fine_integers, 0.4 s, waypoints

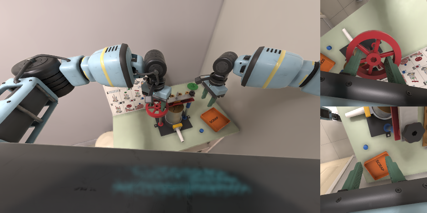R 483 -225 271, 0 0 -100, 95 32 0, 50. L 402 34 304, 0 -1 -100, 41 91 -1, 50. Base. Camera 84 4 689, 64 3 -77, 5 -100 0
48307,-22463,27094,-18306,-25496,-5,5026,40186,3408,30416,6618,30662,-161,4953,0,0,0

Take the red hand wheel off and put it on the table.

52591,-17915,31594,-24129,-20016,70,5026,35971,7313,20043,7969,30374,-45,4617,7,-25,0
